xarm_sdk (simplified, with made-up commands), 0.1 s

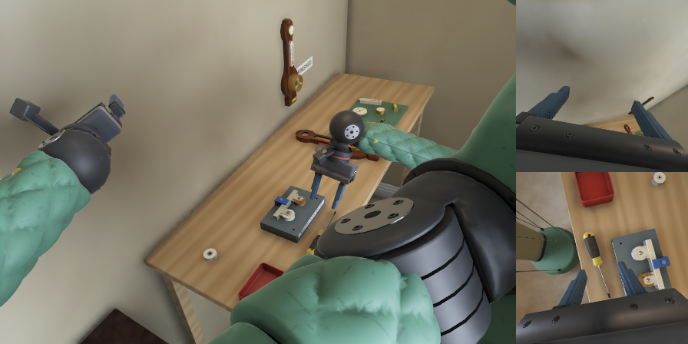R 535 -67 130, -6 41 -91, 92 37 10, 56. L 616 412 537, 95 -24 -21, -14 -91 39, 110. Camera -56 457 848, 69 -38 -61, -55 -83 -10
right.set_servo_cartesian([534.9, -66.9, 130.1, 173.7, -23.6, 114.3])
right.set_gripper_position(429)
left.set_servo_cartesian([615.9, 411.9, 536.9, 118.2, -63.7, 50.3])
left.set_gripper_position(850)

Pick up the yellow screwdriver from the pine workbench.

right.set_servo_cartesian([517.1, -41.8, 94.5, 177.5, -20.7, 117.1])
left.set_servo_cartesian([616.0, 411.6, 536.8, 118.2, -63.8, 50.2])
